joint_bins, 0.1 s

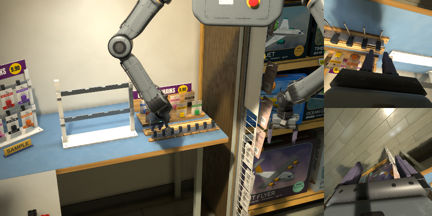R joints -46 26 -22 102 0 -51 34, 49 -240 100, 0 0 -100, 0 100 0, 94. L joints -15 44 -77 81 51 -36 77, 136 350 75, 51 26 -82, -46 89 0, 28. Torso joints 746. Base. Camera -1506 30 992, 89 16 -44, 17 -99 -1

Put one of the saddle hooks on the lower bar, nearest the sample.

128 128 128 128 128 128 128 255 128 128 128 128 129 128 128 75 128 128 128 128
